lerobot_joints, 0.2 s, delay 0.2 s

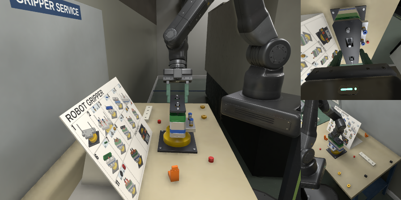R joints -62 35 106 40 40 -107, 206 361 965, -31 29 -91, -68 -74 0, 56. Torso joints 543. Base. Camera -294 848 1201, 77 -55 -32, -59 -81 -3
{"j1.pos": -61.8, "j2.pos": 34.9, "j3.pos": 105.8, "j4.pos": 40.0, "j5.pos": 39.7, "j6.pos": -106.9, "grip.pos": 51, "t1.pos": 543.0, "forward.pos": 0.0, "left.pos": 0.0, "turn_left.pos": 0.0}

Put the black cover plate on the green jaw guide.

{"j1.pos": -61.8, "j2.pos": 36.3, "j3.pos": 105.9, "j4.pos": 41.0, "j5.pos": 38.4, "j6.pos": -108.4, "grip.pos": 42, "t1.pos": 543.1, "forward.pos": 0.0, "left.pos": 0.0, "turn_left.pos": 0.0}
